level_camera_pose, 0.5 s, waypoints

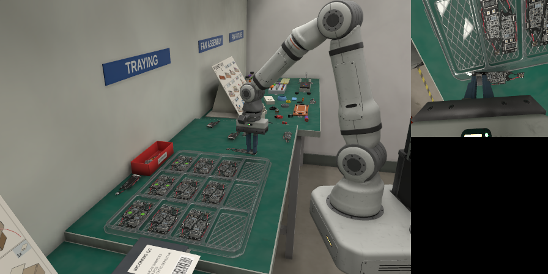R 162 484 1132, 1 100 0, -89 1 45, 12. Base. Camera 1410, -1 35 94, 100 3 0
R540621533501600500411501545012 B500500500

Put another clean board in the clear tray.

R529621498501600500401501489009
